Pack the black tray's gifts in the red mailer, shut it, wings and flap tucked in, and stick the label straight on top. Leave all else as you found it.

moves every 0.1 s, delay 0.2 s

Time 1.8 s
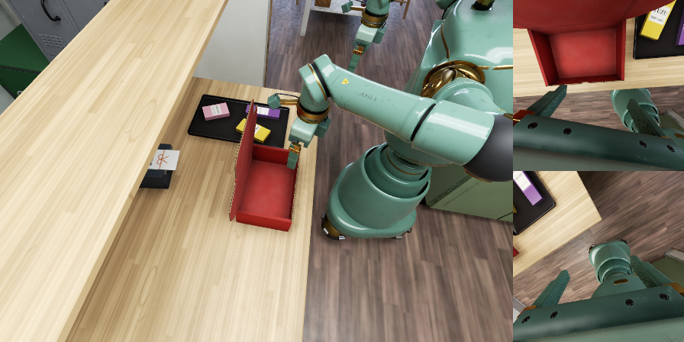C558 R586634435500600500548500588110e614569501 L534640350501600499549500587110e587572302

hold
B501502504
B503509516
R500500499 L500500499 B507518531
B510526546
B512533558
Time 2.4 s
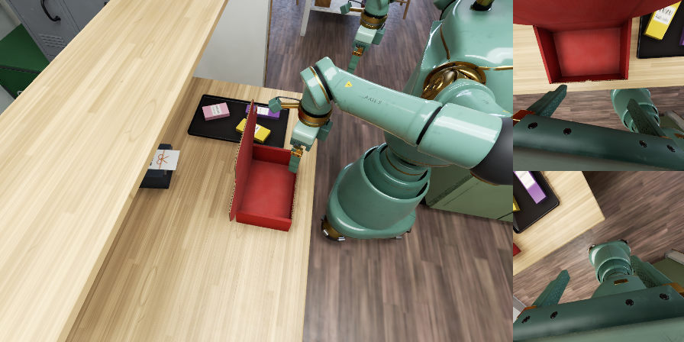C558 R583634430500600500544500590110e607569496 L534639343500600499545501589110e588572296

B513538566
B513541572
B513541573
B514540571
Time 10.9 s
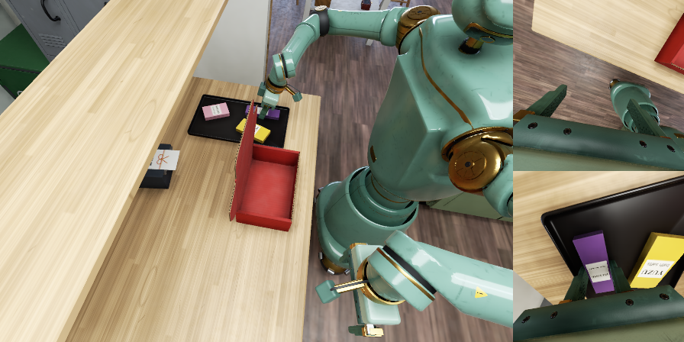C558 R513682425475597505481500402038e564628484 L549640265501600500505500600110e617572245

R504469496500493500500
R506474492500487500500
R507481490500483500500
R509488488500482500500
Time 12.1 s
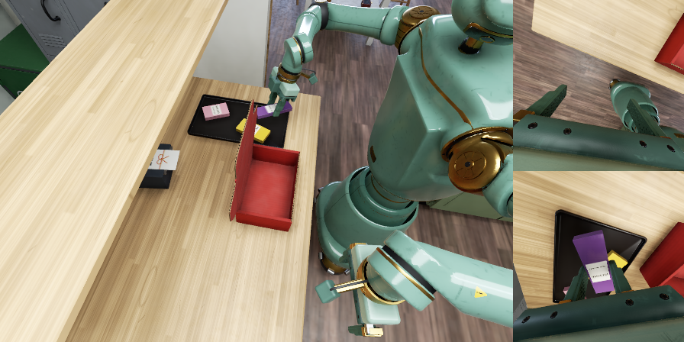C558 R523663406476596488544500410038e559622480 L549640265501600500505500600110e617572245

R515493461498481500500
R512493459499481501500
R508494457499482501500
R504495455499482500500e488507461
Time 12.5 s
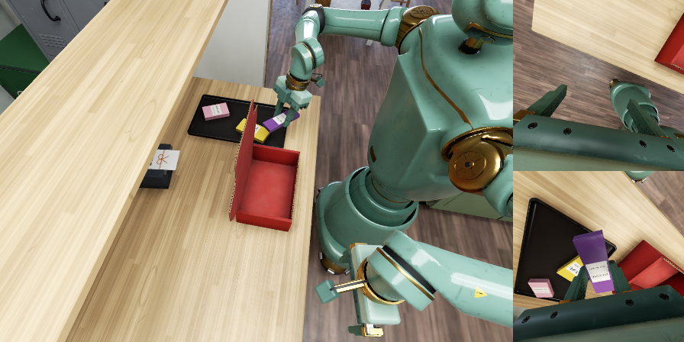C558 R528660390480596481566499425038e553622470 L549640265501600500505500600110e617572245

R499497453500481500500
R495498452500481500500
R491499451500482501500
R489499451501482501500
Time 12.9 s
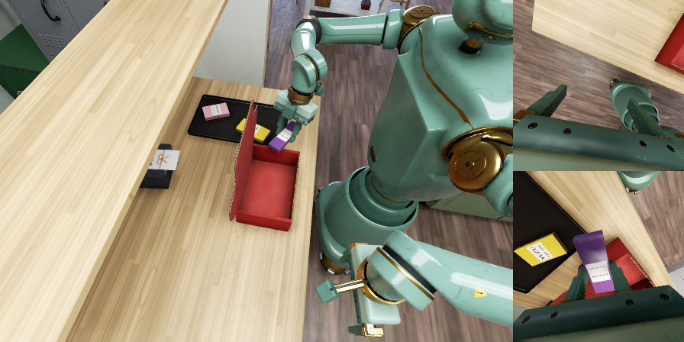C558 R528659373485596477582499443038e547624452 L549640265501600500505500600110e617572245

R488500451501482501500
R488500452501482501500
R490500460500485500500
R493499470500489501500
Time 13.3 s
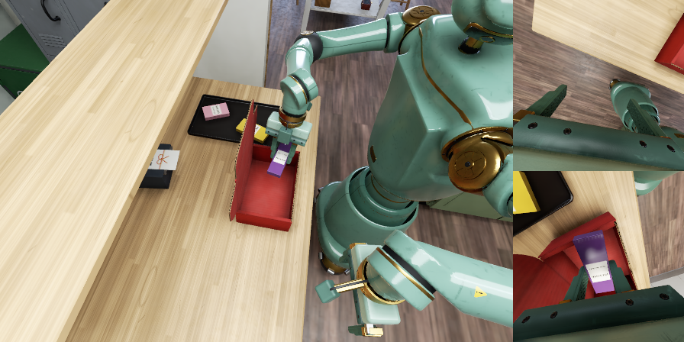C558 R522659352492597476594500467038e546624430 L549640265501600500505500600110e617572245

R496499484
R498499495500498501500
hold
hold
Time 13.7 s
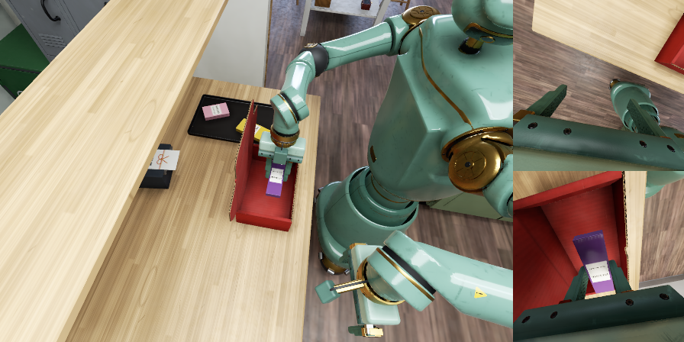C558 R519659341495597475598500480038e547623421 L549640265501600500505500600110e617572245

hold
hold
R500511501
R500523501
R500530500
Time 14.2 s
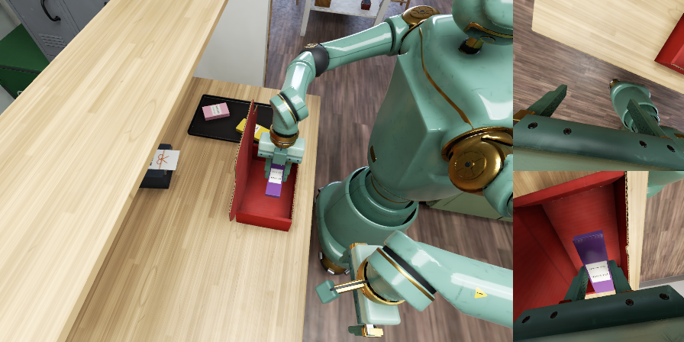C558 R519661342495597476598500481038e548624421 L549640265501600500505500600110e617572245

R500532500499499500500
R501532500
R501530501
R500524501
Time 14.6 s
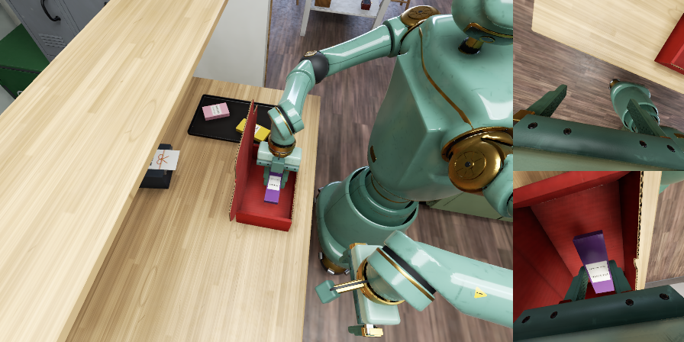C558 R519672342496597475598500481038e550632421 L549640265501600500505500600110e617572245

R500517501500500501518
R501509500
hold
hold
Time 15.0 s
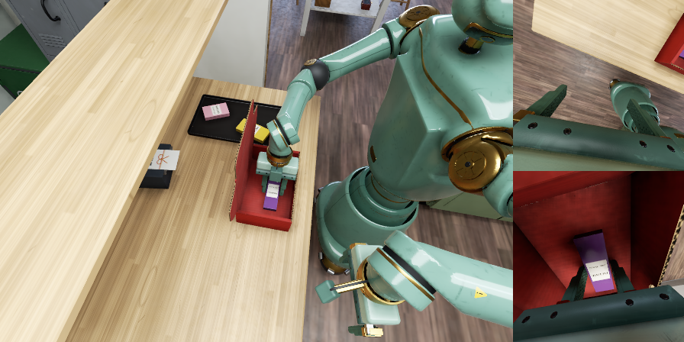C558 R519682342495597475598500481056e552637421 L549640265501600500505500600110e617572245

hold
hold
R500486500
R500472500
R500460500
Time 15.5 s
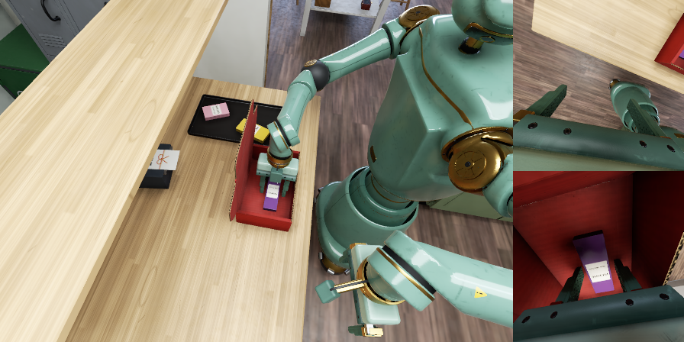C558 R519678342495597475598500481056e551636421 L549640265501600500505500600110e617572245

R501458502500500499503
R502458508501504498500
R504464517502509497500
R507477525503513496500
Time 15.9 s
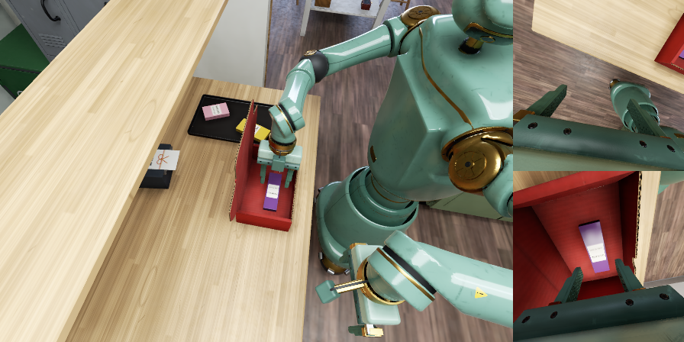C558 R520662344495597476597499478059e548626422 L549640265501600500505500600110e617572245

R509489531503516495506
R510496533503517495500
R510497534503518495503
R511498534504518494500
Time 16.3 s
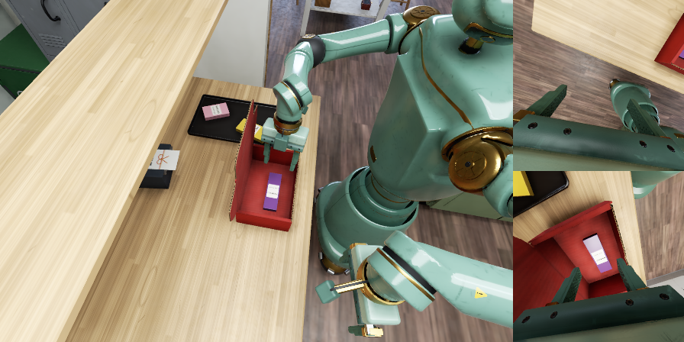C558 R523657355496598479591495459065e545621433 L549640265501600500505500600110e617572245

R511498534504518494504
R510498533503518495500
R508498533503518495500
R506498532503518494500
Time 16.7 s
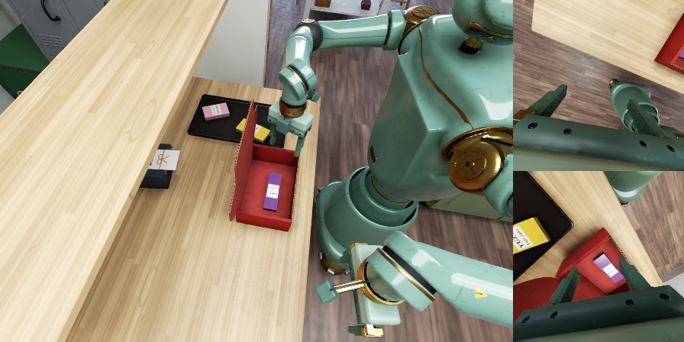C558 R528656370498599484575491434072e545616446 L549640265501600500505500600110e617572245

R503499531504518494504
R500499530504518494500
R497500529503518495500
R493501529503518495500
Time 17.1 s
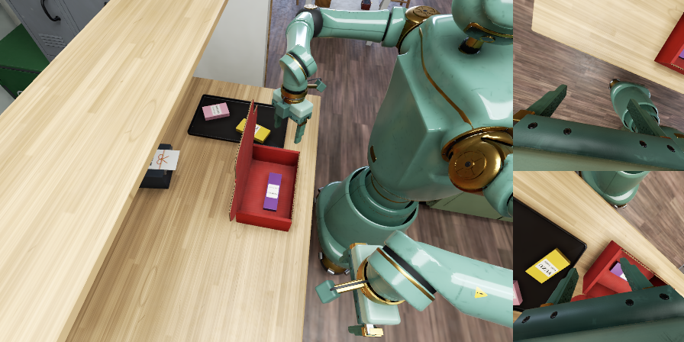C558 R529655383503599488554489417076e547612457 L549640265501600500505500600110e617572245

R490501528503518495500
R487501526503518495500
R483502525502518496500
R481503523502518496500
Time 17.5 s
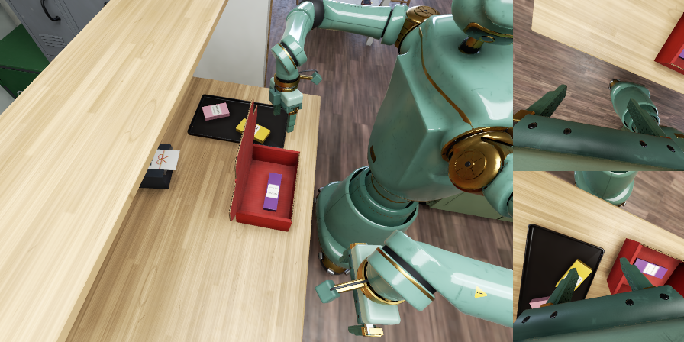C558 R526656393506599490533489406076e549609465 L549640265501600500505500600110e617572245

R480503522502518496500
R480503519503518496500
R480504517503518496500
R481505513502518497500
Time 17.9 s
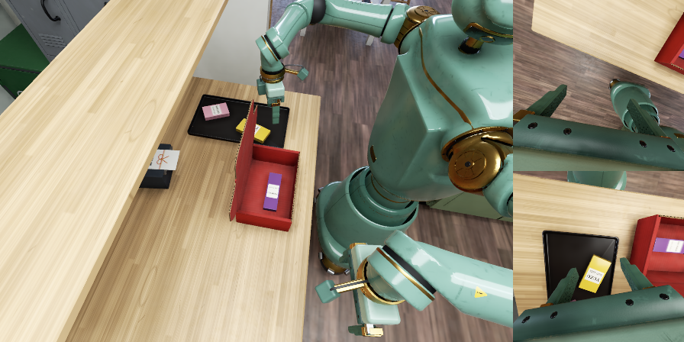C558 R517657403511599491503491400076e551608468 L549640265501600500505500600110e617572245

R482505510502518497500
R484505505503518496500
R485506501503518496500
R486507497502518496500
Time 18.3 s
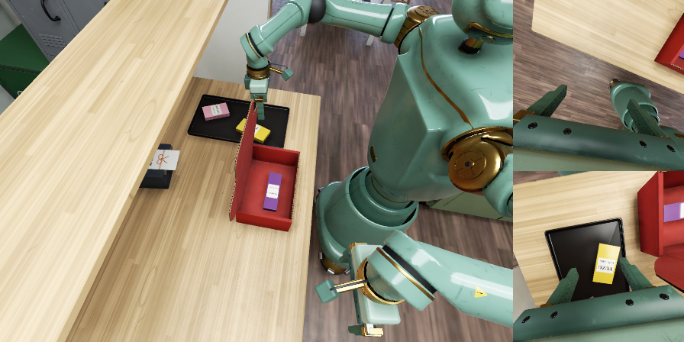C558 R509660407514599491476495403076e550608466 L549640265501600500505500600110e617572245

R487508494502517496500
R488508493502516497500
R490507493502515498500
R495504496501509499500
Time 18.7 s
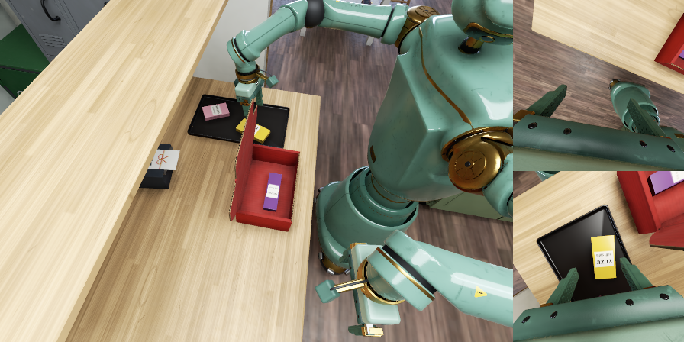C558 R504663404518598490453499412076e547608460 L549640265501600500505500600110e617572245

R499501499
R500499501500501500500
hold
hold
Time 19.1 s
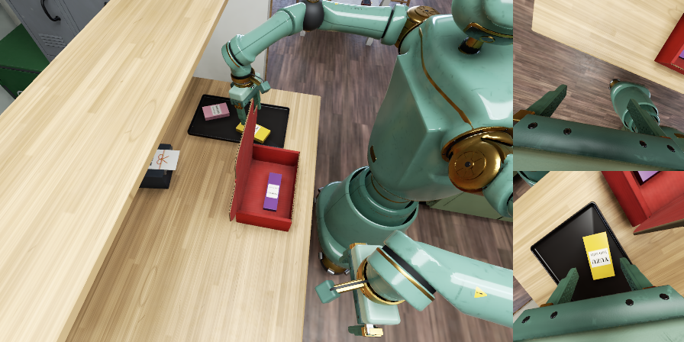C558 R503664404518598489448500415076e547608458 L549640265501600500505500600110e617572245

R500512500
R499524501
R499533501
R498533502
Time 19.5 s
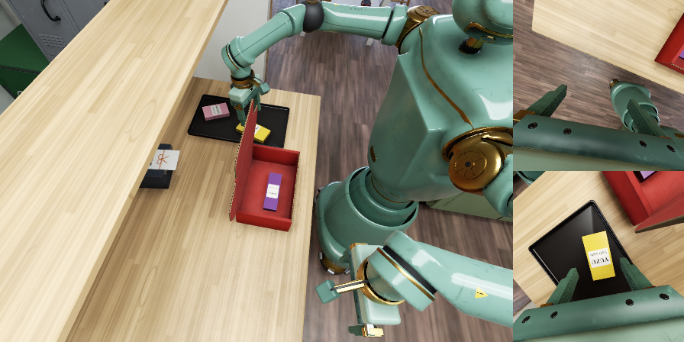C558 R502669404518598489448500415076e547611457 L549640265501600500505500600110e617572245

R499528501
R500521501
R501511500
hold
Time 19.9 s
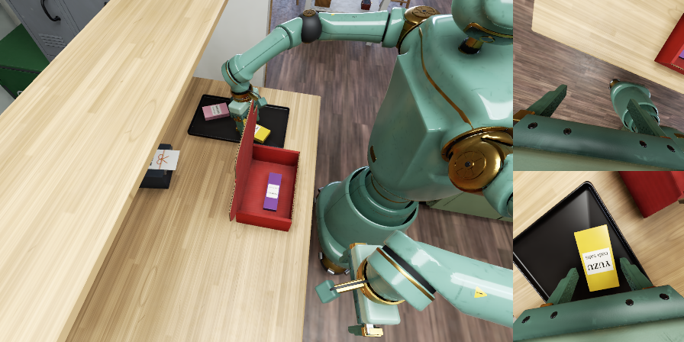C558 R502680404518598489448500415076e547619456 L549640265501600500505500600110e617572245

R500500500
R500500500500500500460
R500500500500500500460
R500500500500500500460
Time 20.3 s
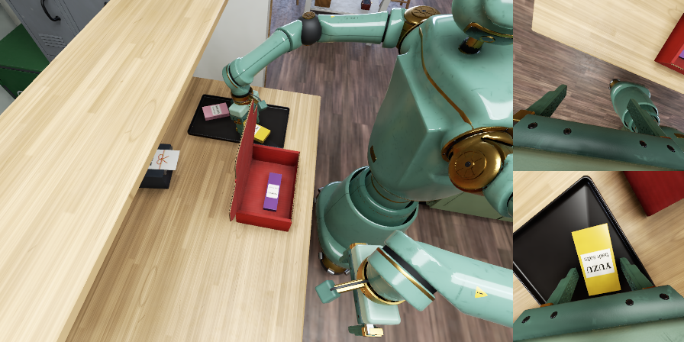C558 R502682404518598489448500415058e547619456 L549640265501600500505500600110e617572245

R500500501500500500490
R500500500500500500490
R500500500500500500490
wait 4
R501486501
R503473501500502500500
R514469503500508501500
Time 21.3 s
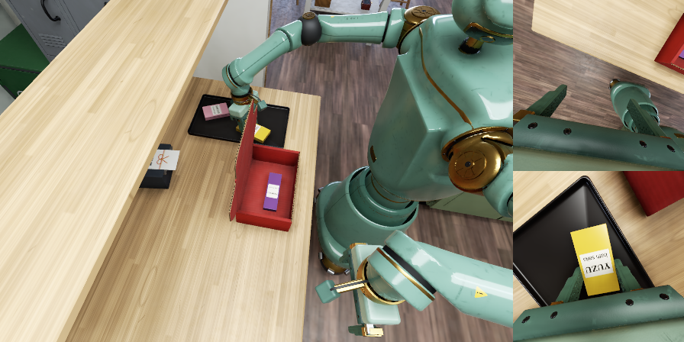C558 R502680405518598489448500415055e547618456 L549640265501600500505500600110e617572245

R527474504500513501500
R535481502500517500500e509481532
R538486497500519500500
R538486488500520499500
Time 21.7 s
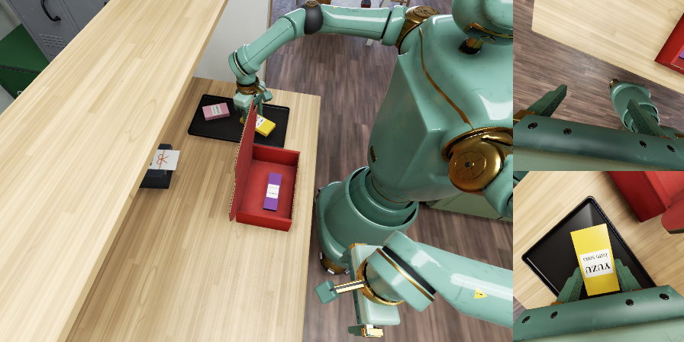C558 R509670405514598487437499422055e550611467 L549640265501600500505500600110e617572245

R537484479500519499500
R534482471499519499500
R530482466499519499500
R524485462499520499500
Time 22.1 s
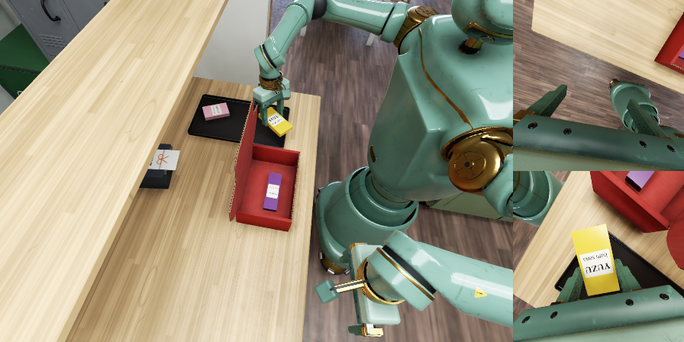C558 R525663397509598483416499446055e552604471 L549640265501600500505500600110e617572245

R516488458499520499500
R506491455499519499500
R498494453499519499500
R491498451499520500500
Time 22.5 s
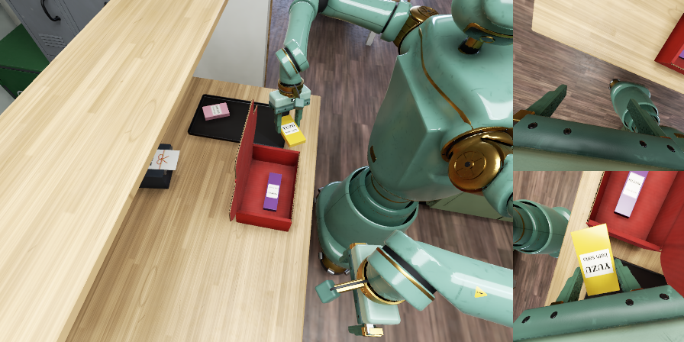C558 R531658380505598481404500472055e548597460 L549640265501600500505500600110e617572245

R485499450499520500500
R482500449499519500500
R482501450499519501500
R485501458499516501500
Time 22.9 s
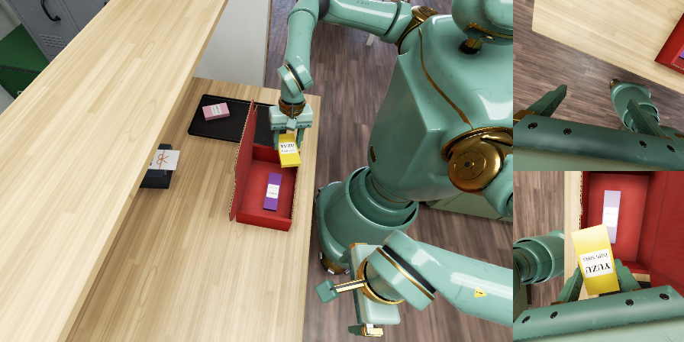C558 R525658360501598480400501500055e545596440 L549640265501600500505500600110e617572246

R488500468499512501500
R493500483499507501500
R498500494
hold
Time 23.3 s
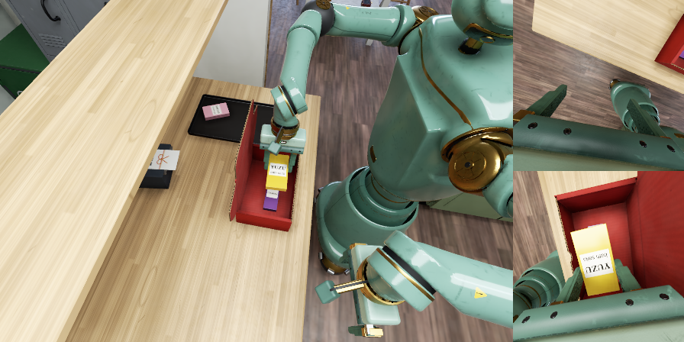C558 R520658346497598480402500518055e545596425 L549640265501600500505500600110e617572245

hold
R500509500
R500519500500501500500e500507499
R500527501
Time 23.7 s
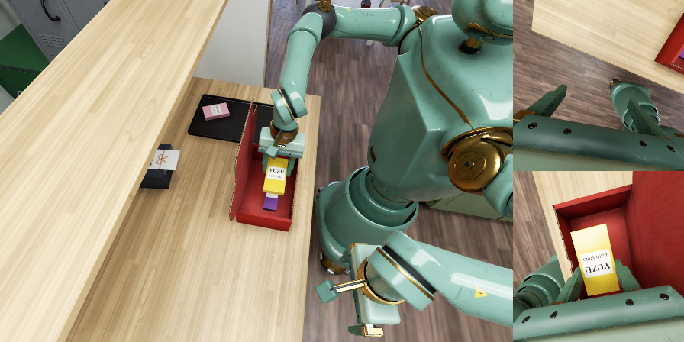C558 R520660346496598479402500518055e545597425 L549640265501600500505500600110e617572245

R499529501500501500500
R500529500500501500500
R500525500
R500520501500501500500
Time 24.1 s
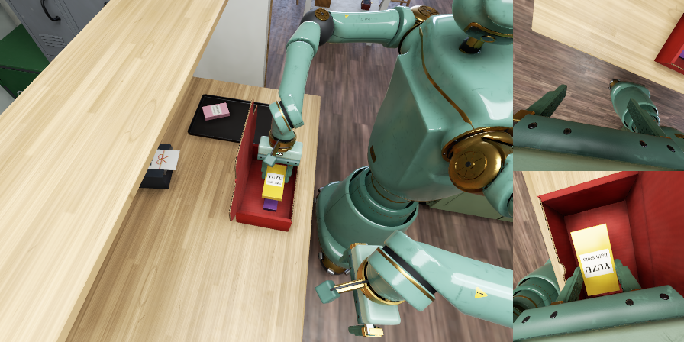C558 R519670346496598480402500520055e545603424 L549640265501600500505500600110e617572245

R500514501500501500517
R501508500
hold
hold
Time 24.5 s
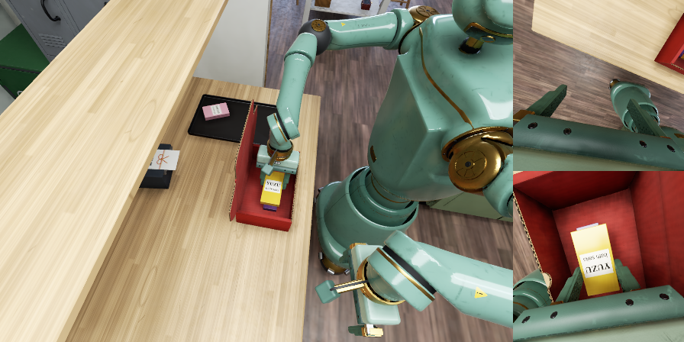C558 R519678346496598480402500521071e545608423 L549640265501600500505500600110e617572245

hold
hold
R500485501
R500470501
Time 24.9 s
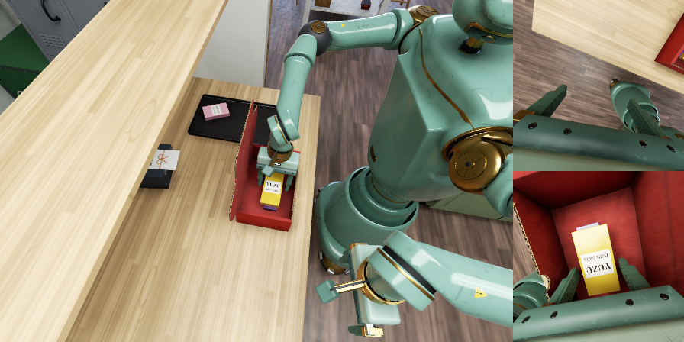C558 R519678346496598480402500521072e545608423 L549640265501600500505500600110e617572245

R500459501500499500500
R501457504500498501503
R505466516501492503500
R509479529502486504500e498482528
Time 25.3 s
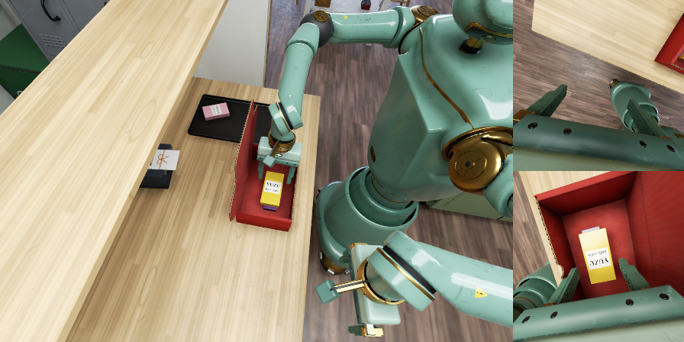C558 R519662347495598479402499519075e545599425 L549640265501600500505500600110e617572245

R511490536503482505500e498489534
R511497537503481505504e499495535
R510500537503481505500e501497538
R509500538503482505500
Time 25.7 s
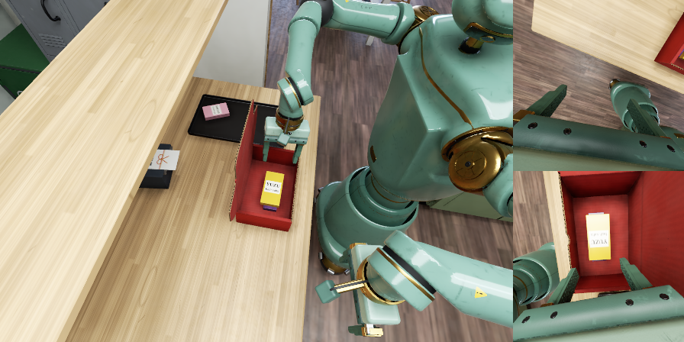C558 R524658361493598482401491493079e545594439 L549640265501600500505500600110e617572245

R507501538503482506500
R504501538503481505500
R500501538504481505500
R495501538504482505503
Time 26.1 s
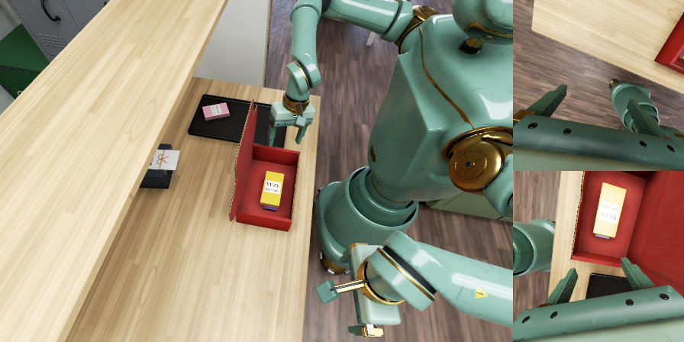C558 R527658375490598483406485470079e547594455 L549640265501600500505500600110e617572245

R490502539504482506500
R487503539504482506500
R482503538505482506500
R478503536505482506500
